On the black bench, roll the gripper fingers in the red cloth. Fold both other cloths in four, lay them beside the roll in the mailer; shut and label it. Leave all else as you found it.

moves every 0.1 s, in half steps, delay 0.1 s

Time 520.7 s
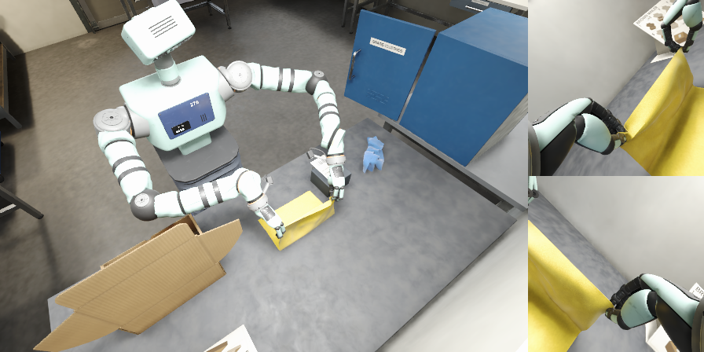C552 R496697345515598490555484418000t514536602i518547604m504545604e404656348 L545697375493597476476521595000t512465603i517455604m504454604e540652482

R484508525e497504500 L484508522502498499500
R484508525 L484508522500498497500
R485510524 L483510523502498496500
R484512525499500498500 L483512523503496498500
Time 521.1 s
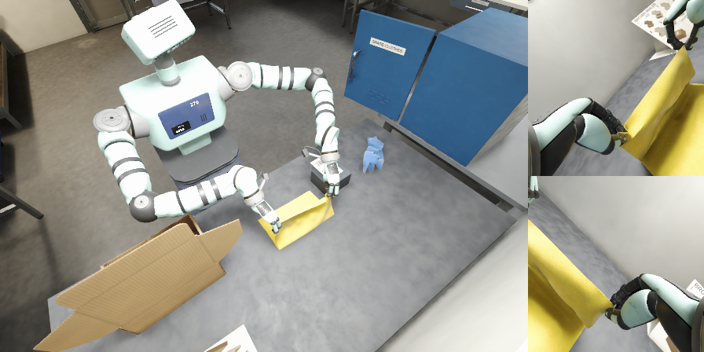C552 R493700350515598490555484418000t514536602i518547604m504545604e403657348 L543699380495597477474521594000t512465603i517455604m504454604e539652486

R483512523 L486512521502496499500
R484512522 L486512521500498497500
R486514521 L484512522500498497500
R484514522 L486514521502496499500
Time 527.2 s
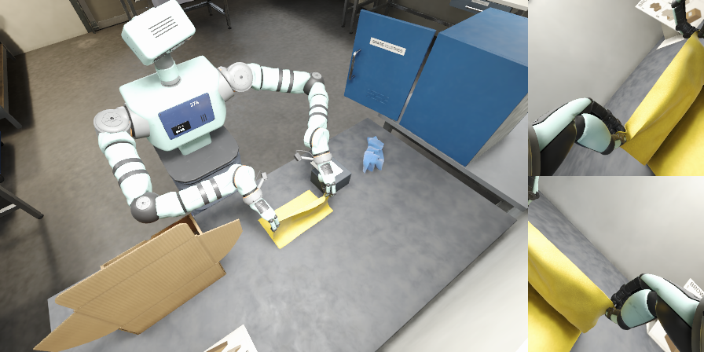C552 R494700349517598486554479419000t514536602i518547604m504545604e404657348 L543700379504598478465522591000t512465603i517455604m504454604e539657483

R517480467 L519482463
R517482467502500499500 L519484465500502500500
R517484469 L517488467
R512486473502500499500 L515490471498502501500
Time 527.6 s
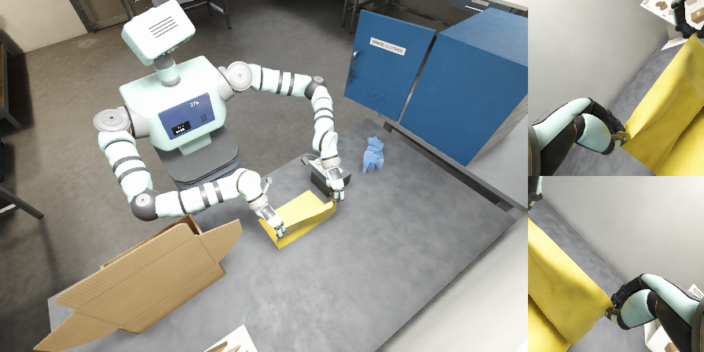C552 R499697342516598488555481419000t514536602i518547604m504545604e406654349 L548697371503598479466521592000t512465603i517455604m504454604e539657475

R510490477503500500500e511486504 L513490477
R508492484e511488504 L509492483500502500500
R504494489500500500500 L504494489
R499498498
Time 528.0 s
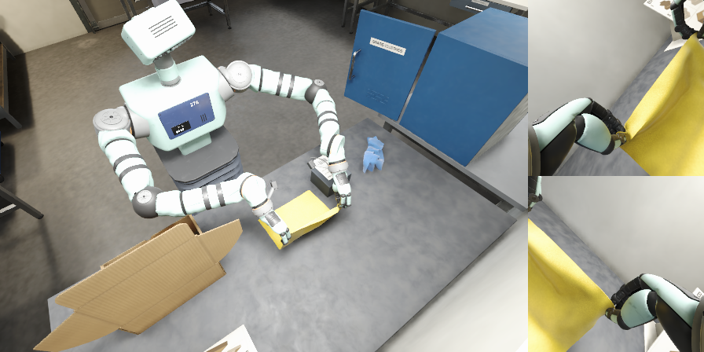C552 R502696337515598489555482418000t514536602i518547604m504545604e407652349 L551696366502598479468521592000t512465603i517455604m504454604e539657470

R494500505 L495498504
R490502510 L492502509499498498500
R490504513499500498500 L490502513
R488506517 L488506517
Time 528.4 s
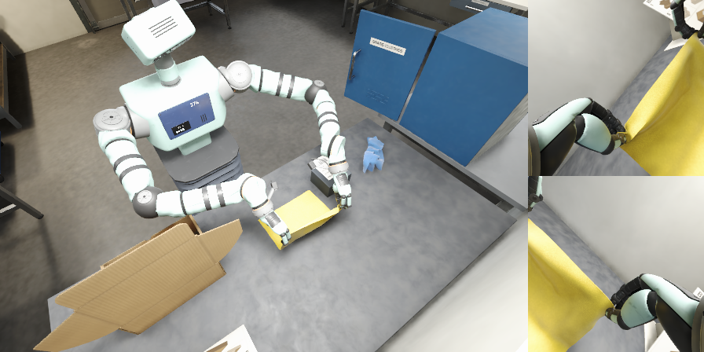C552 R501697338516598489555482419000t514536602i518547604m504545604e407653349 L550697366502598478467521592000t512465603i517455604m504454604e539657472

R486508518 L486508518499498498500
R486510521498500501500 L486508518
R484512522 L486510521
R484512522499500498500 L484512522502498499500
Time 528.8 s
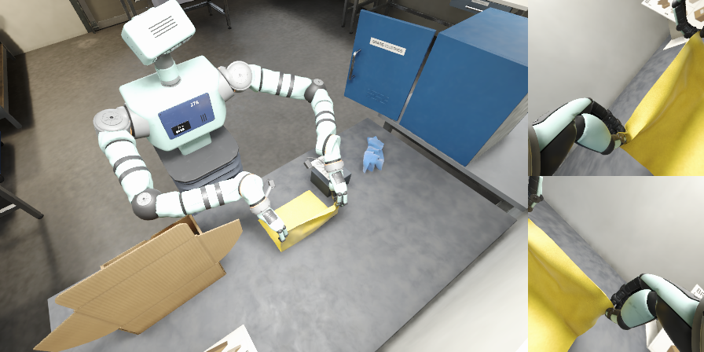C552 R498699342515598488555481419000t514536602i518547604m504545604e405655349 L548699370504597478466522591000t512465603i517455604m504454604e539659476

R484512522 L486512521
R484512522 L486510521
R486512521 L486510521
R486512521498500501500e498506501 L486512521499498498500
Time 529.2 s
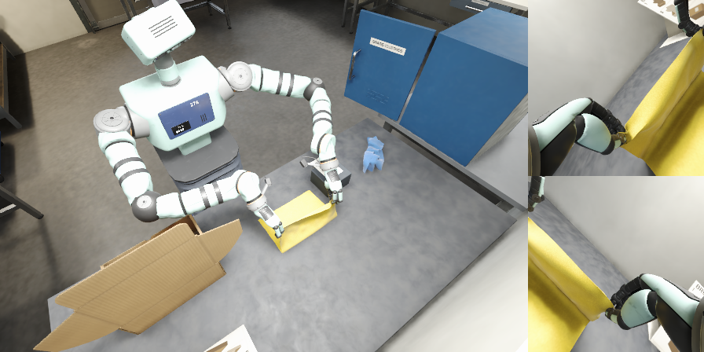C552 R496703347516598487555480419000t514536602i518547604m504545604e404659349 L546702375504597478465522591000t512465603i517455604m504454604e538660480

R486512521e498506501 L486512521
R485512519499500498500e497510502 L486514521
R485514519499500498500 L486514521502498499500
R485514519 L485512519
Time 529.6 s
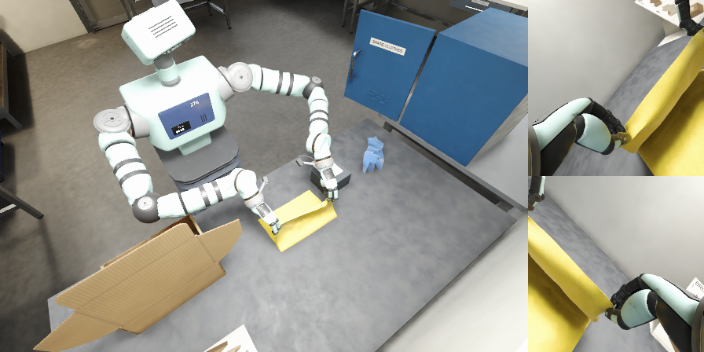C552 R493706351517598486555479419000t514536602i518547604m504545604e403661349 L543706379505597478465523591000t512465603i517455604m504454604e537662485

R486516521 L486514521
R486514521 L486514521
R487514520497500500500 L487512520499498498500
R487514520 L485512519
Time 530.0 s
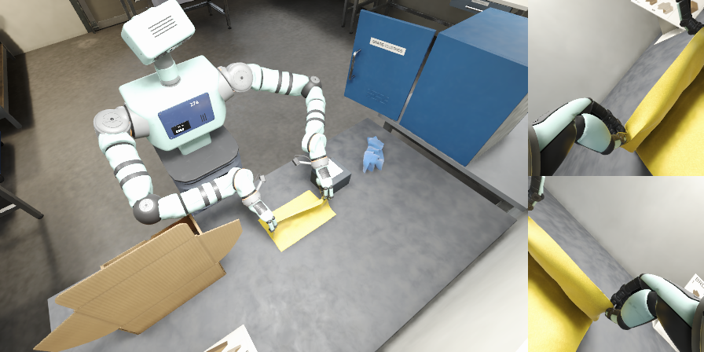C552 R491709355516598486555479419000t514536602i518547604m504545604e402663350 L541709383506597478464523591000t512465603i517455604m504454604e536663488

R486514521 L485514519
R486514521 L486514518500498497500
R486516518499500498500 L486514518e496506511
R486514518 L488514517
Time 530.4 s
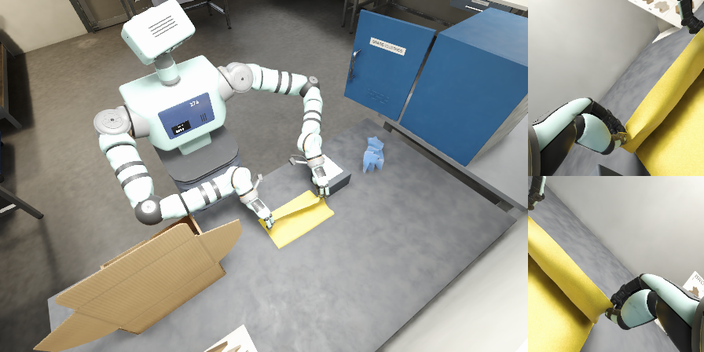C552 R488714360517597484555478419000t514536602i518547604m504545604e401668351 L538713388508597478463524590000t512465603i517455604m504454604e535665492

R488512517e501508504 L488512517
R491512514497502500500e504506505 L489510516500498500500
R491510512 L491508512
R492506509 L493506508500498497500
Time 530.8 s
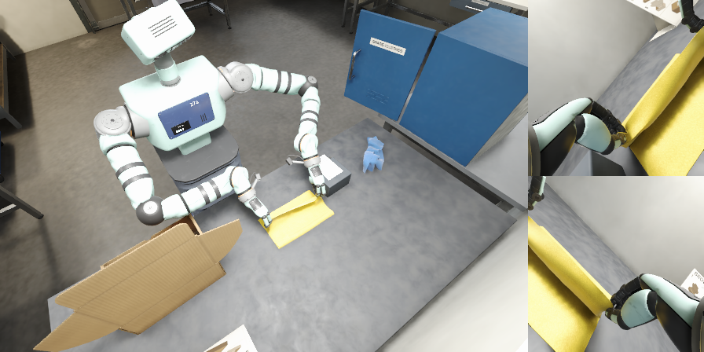C552 R486717363517597483554476419000t514536602i518547604m504545604e401669352 L536716391508597478462524590000t512465603i517455604m504454604e534666494

R492502506 L494502505
R495500504 L495500504
hold
hold
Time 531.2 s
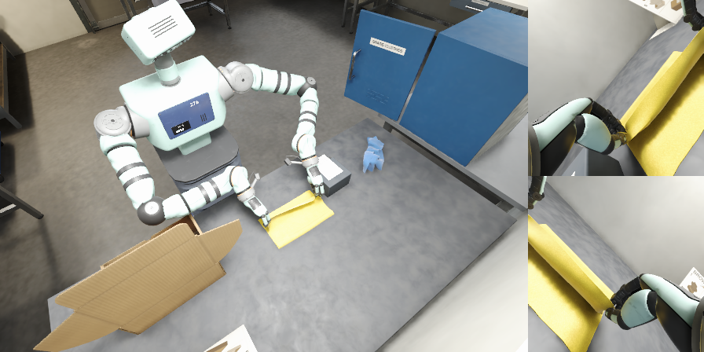C552 R485718364517597483554476419000t514536602i518547604m504545604e401671353 L535718392509597478462524589000t512465603i517455604m504454604e533668495

hold
R497498502499500498500 L496498501
R495500504 L495500504500498500500
R494502505 L495502506
R495504506499500498500 L493502508499498498500
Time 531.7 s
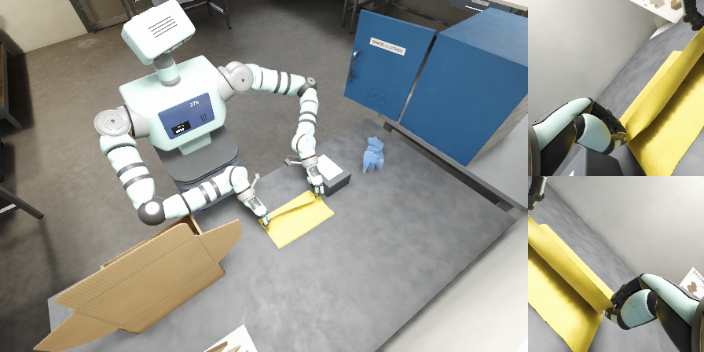C552 R485719364518597482554475419000t514536602i518547604m504545604e401671353 L535718393509597478461524589000t512465603i517455604m504454604e533668495

R493506508 L493504508
R492508509 L492508509502498499500
R492508509 L490510510502496499500
R492510509497500500500 L492510509
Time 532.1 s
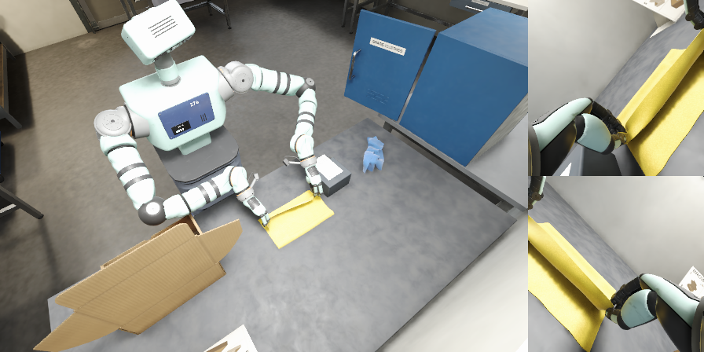C552 R484721366518597482554475420000t514536602i518547604m504545604e400673354 L534721395511597478460524588000t512465603i517455604m504454604e531671497

R492510509 L492510509500498500500
R493510508499500498500 L493510508
R495508506 L494508505500498500500
R495506504 L494506505
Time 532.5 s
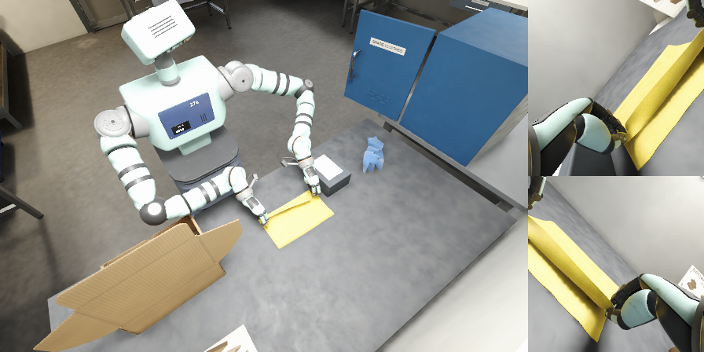C552 R483724368519596481554473420000t514536602i518547604m504545604e400675355 L533724396511597479458524588000t512465603i517455604m504454604e530673498

R495504504499500498500 L495502504500498497500
R495502504 L495500504
R496500501 L497500502500498500500
hold
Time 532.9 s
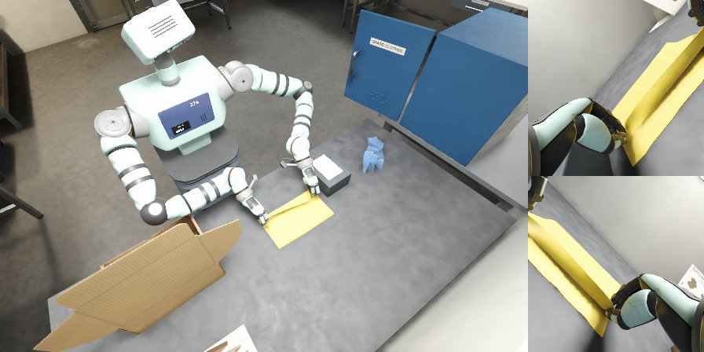C552 R483725368519596480554473420000t514536602i518547604m504545604e399676355 L532725397512597479457524587000t512465603i517455604m504454604e529674499

hold
hold
R497498502t501508497i499494498m500498499 L497496502t502490496i500508497m500502499
Rt501511495i499492497m500497498 L495496504t503487495i500510496m500503499
R496498505501500502500t501507497i500495498m500498499 L494498505503500500500t502491497i500507497m500502499
